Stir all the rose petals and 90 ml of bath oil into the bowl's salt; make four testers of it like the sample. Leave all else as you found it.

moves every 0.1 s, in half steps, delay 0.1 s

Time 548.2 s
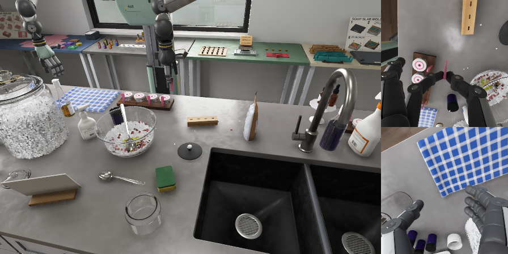C537 R308619543500600500587500451078t500450645i523546647m500546647r477547647e289525611 L465614503500600500495500400000t500510645i523422645m500493646r477411640e527515530

L403498543500506500500e414482468
L405504544499506502500e417498472
L405512544499506502500
L411526541501506503500
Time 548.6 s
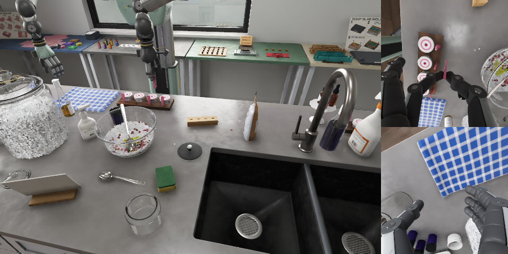C537 R307620543500600500587500451078t500450645i523546647m500546647r477547647e289525611 L443615512501600499491499400000t500510645i523422645m500493646r477411640e509513524

L416538537501508503500
L420554534500508500500
L424564534500506500500
L438568531499504502500
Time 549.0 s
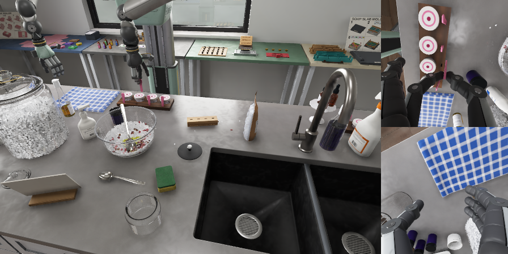C537 R308620543500600500587500451078t500450645i523546647m500546647r477547647e289525611 L425626520501600500486500401000t500510645i523422645m500493646r477411640e489521520

L455562522499504502500
L479552513
L497538505
L504518500
